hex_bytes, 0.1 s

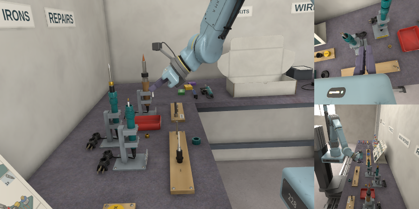R -24 179 715, -82 57 8, 9 -1 100, 4. Base. Camera 404, -2 31 95, 100 7 0

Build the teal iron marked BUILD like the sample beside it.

8BA76E8388187F57E6FFF800800800
